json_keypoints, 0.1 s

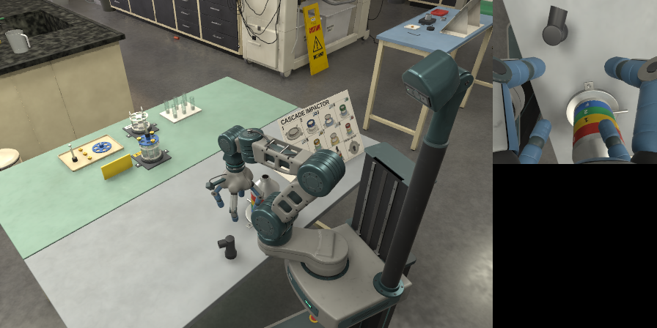R 253 -242 175, -2 0 -100, -56 -83 1, 97, tips 0 -58 157, 58 0 157, 0 58 157, -58 0 157. Base. Camera 605 634 1063, -32 -73 -61, -91 42 -2
{"arm": {"points": [254.9, -241.9, 294.5, 285.4, -193.2, 174.1, 220.1, -289.9, 175.0], "thumb": [0.0, -57.7, 157.0], "index": [58.1, 0.0, 157.3], "middle": [0.0, 58.1, 157.4], "ring": [-58.0, 0.0, 157.2]}, "base": [0.0, 0.0, 0.000]}

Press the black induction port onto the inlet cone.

{"arm": {"points": [276.3, -220.6, 274.9, 314.6, -176.7, 154.7, 236.4, -264.2, 155.1], "thumb": [0.0, -57.9, 157.1], "index": [57.9, 0.0, 157.6], "middle": [0.0, 58.4, 157.2], "ring": [-58.0, 0.0, 157.3]}}
